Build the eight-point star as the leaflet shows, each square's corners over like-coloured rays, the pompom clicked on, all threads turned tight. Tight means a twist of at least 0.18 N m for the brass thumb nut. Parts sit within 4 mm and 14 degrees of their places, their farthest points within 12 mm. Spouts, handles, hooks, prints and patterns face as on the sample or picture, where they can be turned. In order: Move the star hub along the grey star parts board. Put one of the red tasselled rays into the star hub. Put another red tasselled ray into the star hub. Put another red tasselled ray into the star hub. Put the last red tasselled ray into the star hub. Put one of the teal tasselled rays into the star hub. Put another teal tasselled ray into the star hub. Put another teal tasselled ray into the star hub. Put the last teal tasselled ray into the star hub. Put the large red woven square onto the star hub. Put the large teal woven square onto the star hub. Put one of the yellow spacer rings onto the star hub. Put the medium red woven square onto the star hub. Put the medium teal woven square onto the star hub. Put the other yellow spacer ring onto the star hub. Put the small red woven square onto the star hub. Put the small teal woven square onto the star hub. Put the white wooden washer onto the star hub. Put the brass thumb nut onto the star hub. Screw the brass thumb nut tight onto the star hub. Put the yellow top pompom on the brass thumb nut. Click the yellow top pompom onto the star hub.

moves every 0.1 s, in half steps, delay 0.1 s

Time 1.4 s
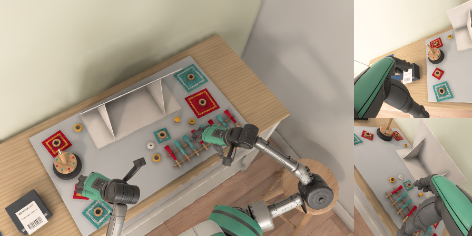C561 R553801382500600500414500551096t515488623i521606624m504606625r487607622l472604602e643792342 L466777335500600500585500448096t515512623i521394624m504394625r487393622l472396602e474768246

hold
R501496498 L501496498
R503488499e503500511 L503486499e503490499
R503476499e506494521 L505474497e504478499
R504464499501500503500e509480524 L505462497501500503500e508466496
R505458497e510466520 L505458497e510458495
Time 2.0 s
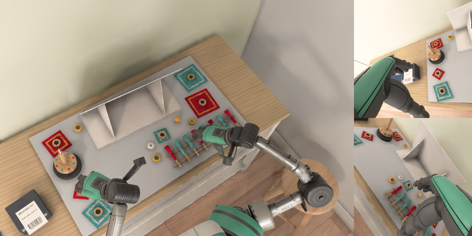C561 R553799381500600500414500551096t515488623i521606624m504606625r487607622l472604602e643792344 L466775334500600500585500448096t515512623i521394624m504394625r487393622l472396602e475766246

R503452497e509458519 L503450497e514452496
R501446498e504454522 L501444498e519450500
R500448500e502454521 L500448500e516452501
R499454502e505454516 L500454500e515454498
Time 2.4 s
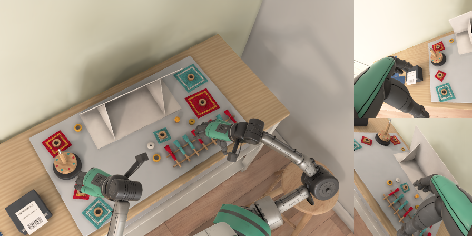C561 R554789381499600500414499551096t515488623i521606624m504606625r487607622l472604602e645784348 L467764334499600501585501448096t515512623i521394624m504394625r487393622l472396602e478757246

R500458500e507454511 L500458500e512454495
R499458497e505454510 L500456500e514454496
R498454499e505454510 L500454500e513454498
R500458500e505454510 L500458500e511456497
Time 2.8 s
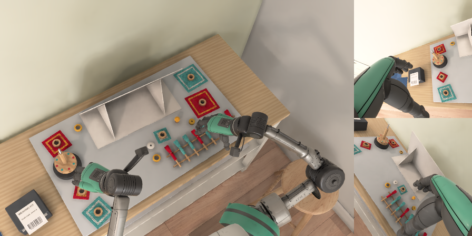C561 R554780381499600500414499551096t515488623i521606624m504606625r487607622l472604602e646774351 L467755334499600501585501448096t515512623i521394624m504394625r487393622l472396602e481747245

R499456502e506454508 L500458500e512454495
R500456500e503456509 L500456500e513454498
R500456500e503456509 L500458500e513456498
R498456499e501456509 L498456499e513456498
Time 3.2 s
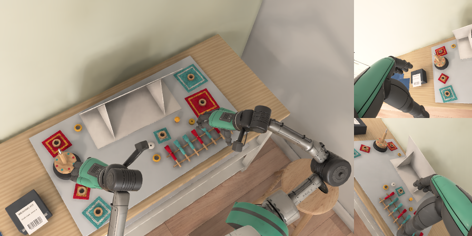C561 R554770381499600500414499551096t515488623i521606624m504606625r487607622l472604602e646765353 L467746334499600501585501448096t515512623i521394624m504394625r487393622l472396602e484738245

R498458499e501458509 L498458499e513456498
R500460500e501460509 L498460499e511458499
R500458500e501458509 L500460500e511458499
R499456502e500456508 L499458502e512456502
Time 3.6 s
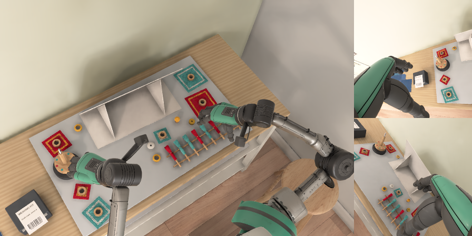C561 R554762381499600500414499551096t515488623i521606624m504606625r487607622l472604602e647756355 L467737334499600501585501448096t515512623i521394624m504394625r487393622l472396602e487729245

R497456501e500456508 L499456502e512456502
R498458499e500456508 L498458499e510456501
R498458499e500458508 L498458499500500500500e511456499
R500458500e498458508 L498458499e512456502
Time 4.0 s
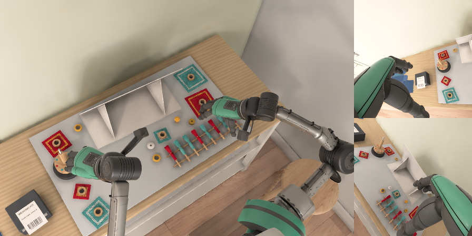C561 R553754381499600500414499551096t515488623i521606624m504606625r487607622l472604602e647747357 L467729334499600501585501448096t515512623i521394624m504394625r487393622l472396602e489720245

R500456500e497460510 L497458501e511458504
R499458502e497460510 L497460501e510458503
R497458501498500499500e498460508 L497460501e508458502
R498464499e498458506 L498464499e506460500
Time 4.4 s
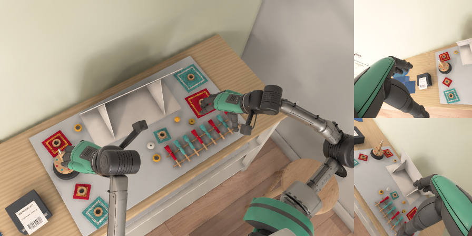C561 R553744381499600500414499551096t515488623i521606624m504606625r487607622l472604602e647739358 L466720334500600501585501448096t515512623i521394624m504394625r487393622l472396602e491711245

R498470499e502462501 L500470500500500500500e503464499
R498480499e504472501 L498482499e499474497
Le496488501
R500498500501500498500
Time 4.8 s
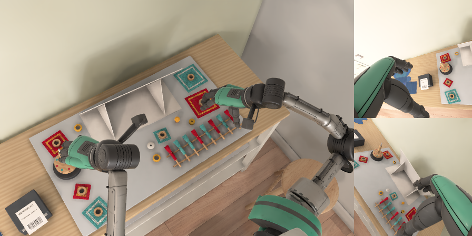C561 R553738381499600499414500551096t515488623i521606624m504606625r487607622l472604602e647732359 L466714334500600501585501448096t515512623i521394624m504394625r487393622l472396602e492704245

hold
L500496500
hold
hold
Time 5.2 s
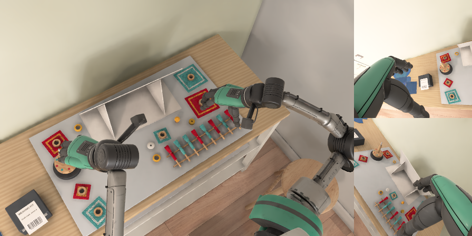C561 R553738382500600500414501551096t515488623i521606624m504606625r487607622l472604602e647731359 L466714335500600501585500448096t515512623i521394624m504394625r487393622l472396602e491704245

B503497496
R500498500 B509492487
B516483474
L496502511498500499500 B524475462
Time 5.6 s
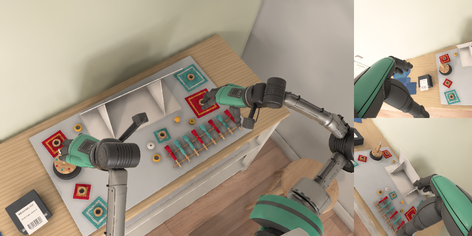C561 R554737382500600500415500552096t515488623i521606624m504606625r487607622l472604602e647731360 L467713336500600501585501447096t515512623i521394624m504394625r487393622l472396602e491704248

B530468452
B535463444
B538459439
B539457437
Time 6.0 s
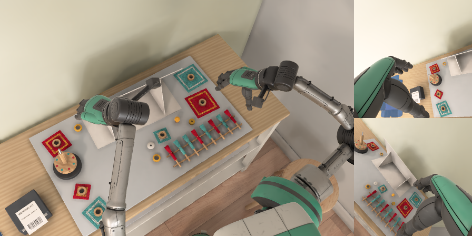C561 R567738401500600500422500562096t515488623i521606624m504606625r487607622l472604602e657731366 L474714367500600500577500436096t515512623i521394624m504394625r487393622l472396602e487704275

B538458437
B536461440
L505496497 B533465446
B528470455
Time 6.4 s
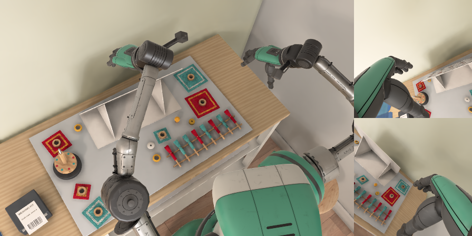C561 R588738424500600499434501575096t515488623i521606624m504606625r487607622l472604602e671731372 L491714406500600500565500424096t515512623i521394624m504394625r487393622l472396602e488704313

B522477466
B514486478
B506494490
hold
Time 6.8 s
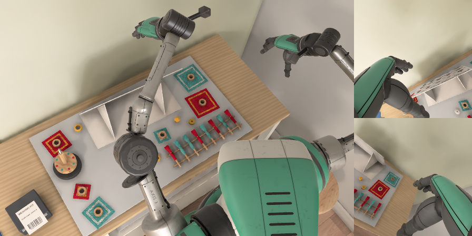C561 R603738435500600499442501582096t515488623i521606624m504606625r487607622l472604602e679731375 L505714428500600500556500417096t515512623i521394624m504394625r487393622l472396602e492704335

hold
hold
hold
hold
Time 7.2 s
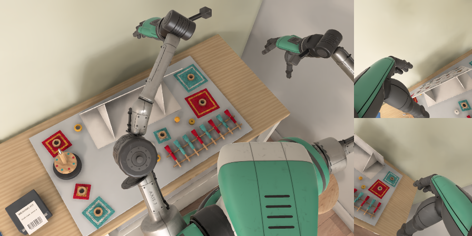C561 R603737433500600500443500582096t515488623i521606624m504606625r487607622l472604602e680731375 L505713426500600501556500417096t515512623i521394624m504394625r487393622l472396602e492704335

hold
hold
hold
hold
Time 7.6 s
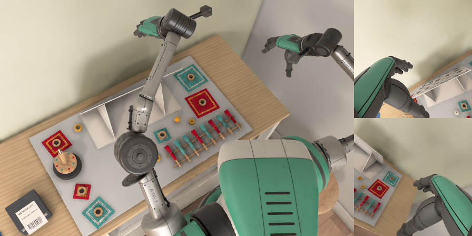C561 R604738435500600499443501582096t515488623i521606624m504606625r487607622l472604602e680731375 L505714428500600500556500417096t515512623i521394624m504394625r487393622l472396602e492704335

Lr500502500
Li501500500m501500500r500520501l501508504
Li502500500r501552487l503537506
Li502500500m502500500r502562457l507561486
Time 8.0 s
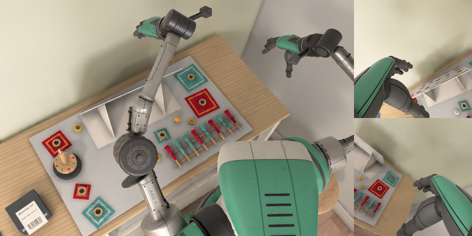C561 R604738434500600500443500582096t515488623i521606624m504606625r487607622l472604602e680731375 L505714427500600500556500417096t515512623i521394624m504394625r488399622l472397603e492704335

Lr502541448l506552460
Lr502513462l504526456
Lr501501488l500503475
Lr500500498l501500492
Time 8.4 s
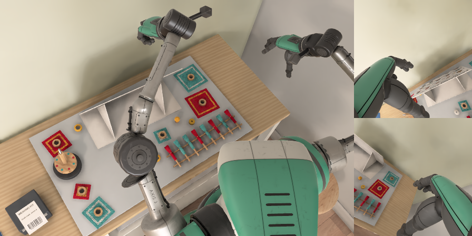C561 R604738434500600500443500582096t515488623i521606624m504606625r487607622l472604602e680731375 L505714427500600500556500417096t515512623i523394624m506394625r490460571l479462571e492704335

Lr500500497l501500495
Rr500499500 L500500500r500499496l500500496
Ri501500500m501500500r500480501l501492504 Lr500500498
Ri502500500m502500500r501448487l503463506 Lr500500499
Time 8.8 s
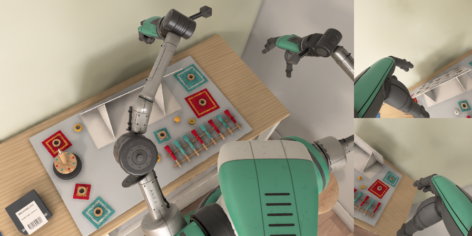C561 R604738434500600499443500582096t515488623i521606624m504606625r487606622l472604602e680731375 L505714427500600500556500417096t515512623i523394624m506394625r490460567l479461561e492704335

Ri502500500r502438457l507439486
Rr502459447l506448460
Rl504474456
Rr501499488
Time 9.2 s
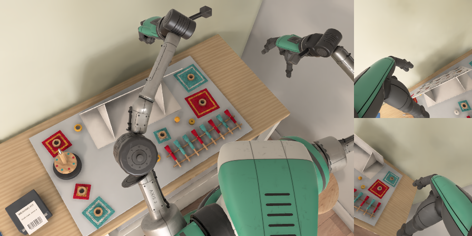C561 R604738434500600499443500582096t515488623i523605624m506606625r489540582l478543589e680731375 L505714427500600500556500417096t515512623i523394624m506394625r490460566l478461560e492704335

Rr501500498
Rr500500498l501500498
Rl501500498 L504502501501500496500
Rr500500498 L512508508504502489500
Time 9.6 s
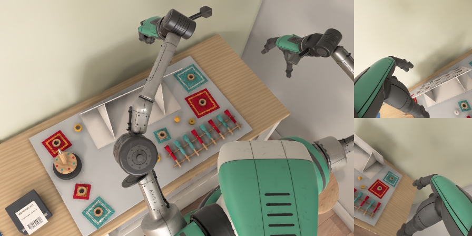C561 R604738434500600500443500582096t515488623i523606624m506606625r490540569l479538563e680731375 L505714427500600500556500417096t515512623i523394624m506394625r490460566l478461560e492704335

Rr500500498 L523516514507504479500
Rl500500499 L538522520509506465500
L550522526511506451500e476524503
Rl500501499 L564520529513504437500e470530501
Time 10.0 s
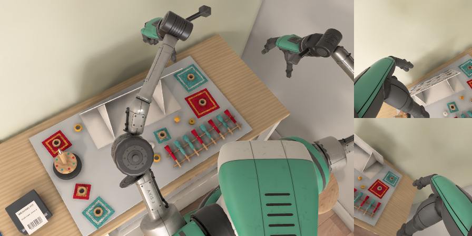C561 R604738434500600500443500582096t515488623i523606624m506606625r490540567l479538561e680731375 L509716429510599503554497416096t515512623i523394624m506394625r490460566l478461560e489707336

L574512525514500423500e462540501
L579498521512498407500e454556500
L577476514509496392500e450562499
L563450507503492377500e447568494
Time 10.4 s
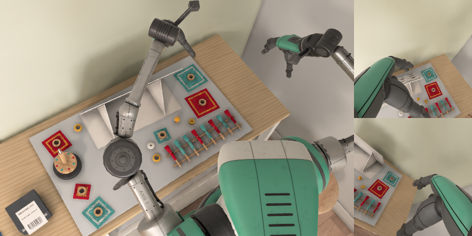C561 R604738434500600500443500582096t515488623i523606624m506606625r490540566l479539560e680731375 L527718435561578511545477414096t515512623i523394624m506394625r490460566l478461560e482715337

L537424501494488364500e448578492
L501404496485484355500e448584486
L457392491475484345500e448590478
L405394489465488336500e451592470
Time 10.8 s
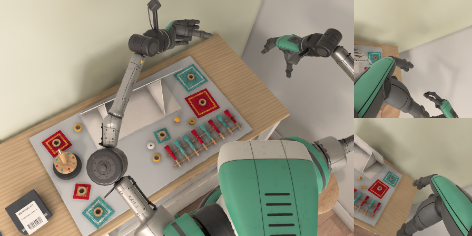C561 R604738434500600499443500582096t515488623i523606624m506606625r490540566l479539560e680731375 L537701436599501517515444418096t515512623i523394624m506394625r490460566l478461560e472729335

L351412489460492328500
L306440489455496324500
L273486488451500323500
L260534483451506323500
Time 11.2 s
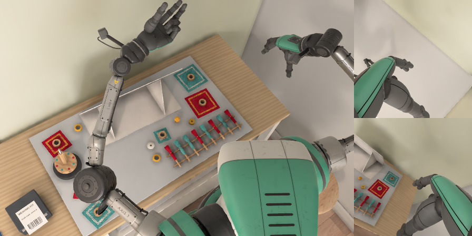C561 R604738434500600499443500582096t515488623i523606624m506606625r490540566l479539560e680731375 L508680435542417537447445436096t515512623i523394624m506394625r490460566l478461560e463748328

L262584478453508322500
L275628467456508325500
L285668458460502328500
L283700442464492334500e494568420
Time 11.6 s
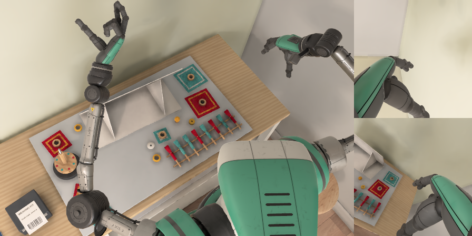C561 R604738434500600499443500582096t515488623i523606624m506606625r490540566l479539560e680731375 L457695432448445566416517448096t515512623i523394624m506394625r490460566l478461560e458766314

L292720422468480341500e499560422
L317726403469474352500e503548423
L359716387472472361500e502536425
L404696378475472373500e504526428
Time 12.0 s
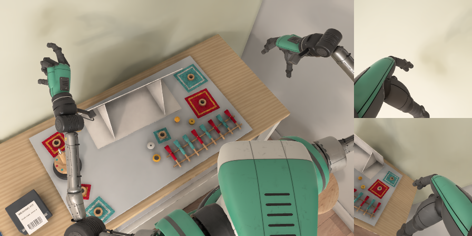C561 R604738434500600499443500582096t515488623i523606624m506606625r490540566l479539560e680731375 L415741418431537562476569432096t515512623i523394624m506394625r490460566l478461560e456777298

L443672375478472382500e504520432
L469640379480472395500e505510437
L482618385483474407500e505506443
L482596390485474420500e505502451
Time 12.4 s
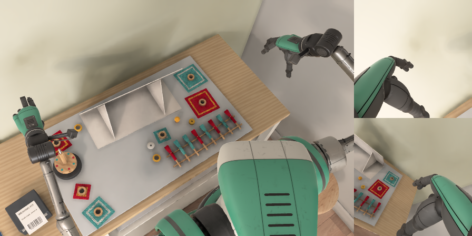C561 R603738434500600500443500582096t515488623i523606624m506606625r490540566l479539560e680731375 L403775396470584545536554424096t515512623i523394624m506394625r490460566l478461560e457782284

L480580397488476431500e506502460
L478564409491480443500
L482546423495484455500
L488532439498488466500
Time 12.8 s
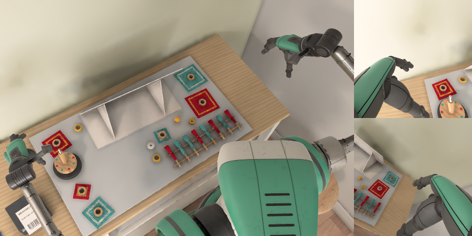C561 R604738434500600499443500582096t515488623i523606624m506606625r490540566l479539560e680731375 L400796373516592535570515430096t515512623i523394624m506394625r490460566l478461560e458782275

L492520458497492476500
L496510478498496487500
L499502491
hold
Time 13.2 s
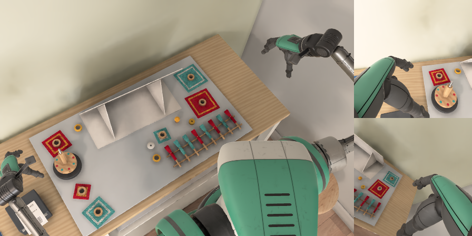C561 R604738434500600500443500582096t515488623i523606624m506606625r490540566l479539560e680731375 L398800363530588536576501435096t515512623i523394624m506394625r490460566l478461560e459782272

hold
hold
hold
R498498506499500502500
R497496518500500506500e495510515
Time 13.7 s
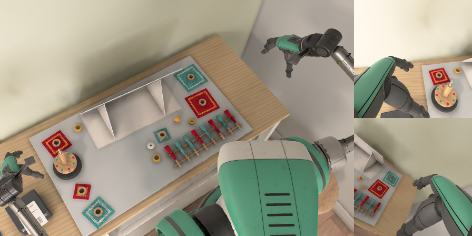C561 R604738434500600499443500582096t515488623i523606624m506606625r490540566l479539560e680731375 L399801363530588536576500435096t515512623i523394624m506394625r490460566l478461560e459782272

R493492529501498511500e492518527
R489490541500496515500e488528538
R485490554499496516500e483536549
R480492565498498520500e473538559
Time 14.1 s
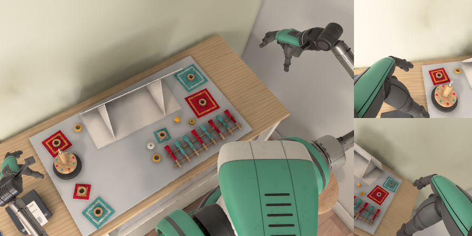C561 R602736441492600499441496581096t515488623i523606624m506606625r490540566l479539560e678735380 L399801363530588536576500435096t515512623i523394624m506394625r490460566l478461560e459782272

R471496573497496522500e465540565
R460500580497496522500e455542570
R449508582495496522500e443542574
R438514585492494518500e432542575
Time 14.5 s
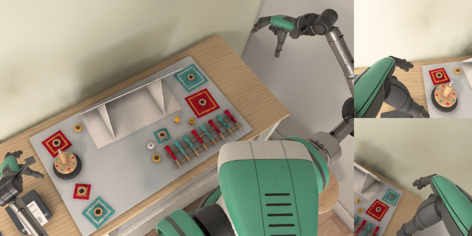C561 R595735456477597496440489580096t515488623i523606624m506606625r490540566l479539560e671743393 L399801363530588536576500435096t515512623i523394624m506394625r490460566l478461560e459782272

R424522583491492516500e421536572
R408528578491492514500
R395534568490492512500
R384536556491492508500
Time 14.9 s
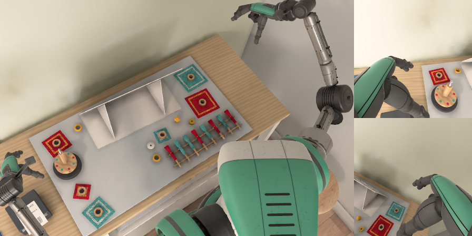C561 R578739472466593488437487577096t515488623i523606624m506606625r490540566l479539560e655750409 L399801363530588536576500435096t515512623i523394624m506394625r490460566l478461560e459782272

R376538543493490502500
R371538529492490498500
R373538517493490496500 L500500500
R379536504495490494500
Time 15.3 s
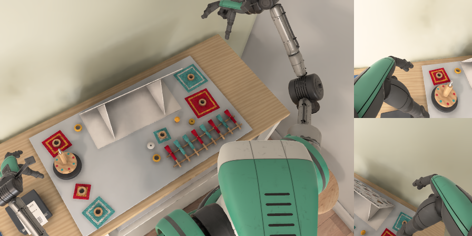C561 R553747480467592479432492573096t515488623i523606624m506606625r490540566l479539560e633753419 L399801363530588536576500435096t515512623i523394624m506394625r490460566l478461560e459782272

R389532494498490493500
R401526490500490492500
R416522486500492492500
R433516485500494494500
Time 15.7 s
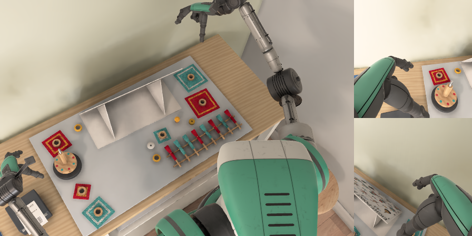C561 R533753480472593475427497568096t515488623i523606624m506606625r490540566l479539560e613751421 L398801363530588536576500435096t515512623i523394624m506394625r490460566l478461560e459782272

R450512486500496494500
R468508490501496496500
R483504495
hold
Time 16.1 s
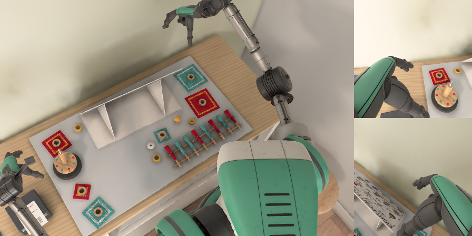C561 R522756477478594474424500565096t515488623i523606624m506606625r490540566l479539560e604749421 L398801363530588536576500435096t515512623i523394624m506394625r490460566l478461560e459782272

hold
hold
hold
Rt500502501i500495501m500498500 L505514506
Rt500507501i500489501m500492500 L511530512
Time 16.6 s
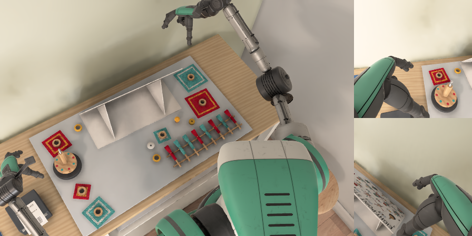C561 R521756477478594474424500565096t515488623i523605624m506606625r490540566l479539560e603749421 L399801363530588536576500435096t515512623i523394624m506394625r490460566l478461560e459782272

Rt500511501i501486501m500488500 L522558524
Rt500513501i501488500m500488500 L528578532500498500500
Rt500512500i500489500m500488500 L533588535
R503500499t500512500i500489500m500488500 L531588535
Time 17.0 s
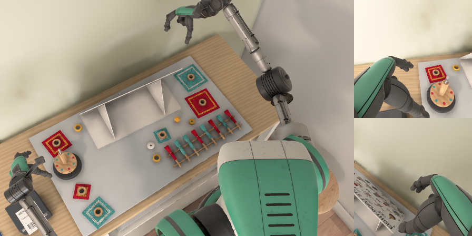C561 R522756477478594474424500565075t515501625i524589626m506593625r490540566l479539560e603749421 L403814368530588536576500435096t515512623i523394624m506394625r490460566l478461560e461787273

Rt500512500i500489500m500488500 L531586535
Rt500512500i500488500m500488500 L530582532500500500500
Rt500510500i500488500m501488500 L523564526
Rt500510500i500494500m501488500 L515544517
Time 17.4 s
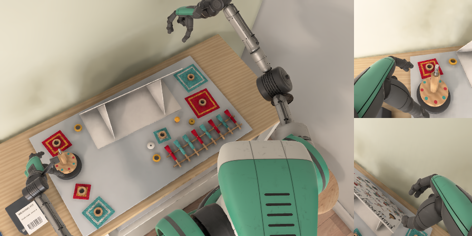C561 R522756477478594474424500565045t515516625i524574626m506577625r490540566l479539560e604749421 L409831375531588536576500435096t515512623i523394624m506394625r490460566l478461560e466793276

Rt500509500i500496500m500495500 L508520509
Rt500503500m500496500
Rm500499500
Rt500505499i500496499m500496499r500501499l500500499
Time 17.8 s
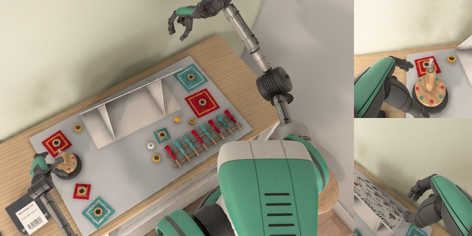C561 R522756477478594474424500565030t515524625i524568626m506569625r490540566l479539560e604749421 L410835377530588536576500435096t515512623i523394624m506394625r490460566l478461560e467796278

Rt500502500i500499500m500499500r500501500 L500502500
L502510507
L508522513
Ri500501500m500501500 L514536521
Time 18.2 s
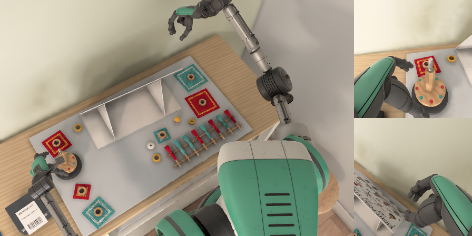C561 R522756477478594474424500565026t515526624i524567626m506567625r490541566l479539559e604749421 L411836378531588536576500435096t515512623i523394624m506394625r490460566l478461560e467796278

L517546526500502500500
L518548524
L516544522t500497501i500506501m500503500
L514538515t500495501i500508501m500505500
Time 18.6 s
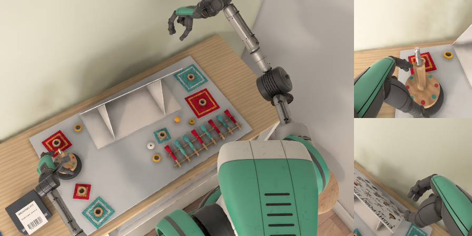C561 R522756477478594474424500565028t515525625i524568626m507568625r490541566l479539559e604749421 L414845383531588535576500435096t515512623i523395624m506394625r490460566l478461560e469799282

L511530512i501507501m500505500
L506518506t500495501i501505500m500505500
Lt500494500i500505500m500505500
Li500504500m500505500
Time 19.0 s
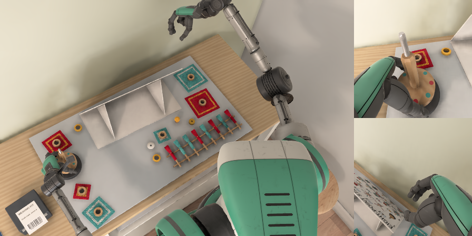C561 R522756477478594474424500565028t515525625i524568626m507568625r490541566l479539559e604749421 L416851385531588536576500435090t515507624i524404626m506400625r490460566l478461560e471801285

Lt500496500i500499500m500505500
Lt500501500i500499500m500505500
Lm500505500
Lt500490501i500504501m500503500
Lt501472500i499513501m500511499r500499498l501500498
R501500498 L502496501t502457496i499521500m500520497r500500497l501500497
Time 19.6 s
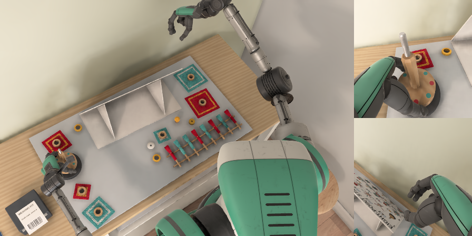C561 R522756477478594474424500565028t515525625i524568626m507568625r490541566l479539559e604749421 L416851385531588536576500435083t515503624i524405626m506406625r490460566l478461560e471801285

R506508494502496501500 L502486501t502454494i498523500m500523497r500500497
R517522486504490501500 L504474501t502454494i498524500m500524497r500500497l501500497
R534544473508478502500 L516460501500504500500r500500497
R551562457510468503500 L533452502502510501500t505455493i499524499r500500497l501500498
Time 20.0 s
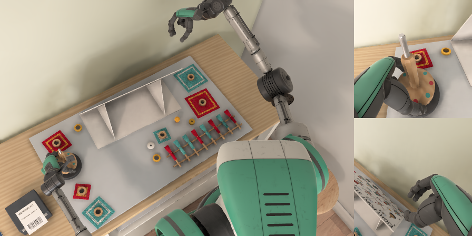C561 R523758476478594474422499563028t515525625i524568626m507568625r490541566l479539559e606752421 L416850385532588535576499435078t513499625i523406626m506406625r490460563l479461557e471801285

R565578447511460504500 L562460503502520501500t507455493r500500497l500500498
R571586441511456504500 L585470502502528501500
R572592439511452504500 L599482504500532500500t508455493r500499497l500500498
R570594438511452504500 L601486505502532501500
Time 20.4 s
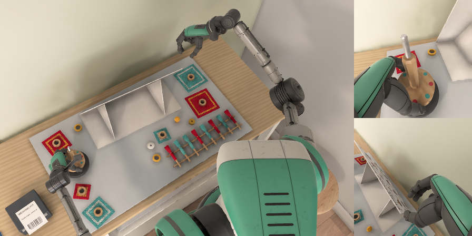C561 R534773466483596478409493541028t515525625i524568626m507568625r490541566l479539559e622765419 L428844385535588531567499426078t512500624i524407626m506406625r491460559l479461554e472801280

R569594440513452504500 L603492505501532498500
R570594438513452504500 L601490505501532498500r499499499l500499499
R572592439511452504500 L601490505501532498500e506502489
R572592439511452504500 L597492503502530501500e505502491
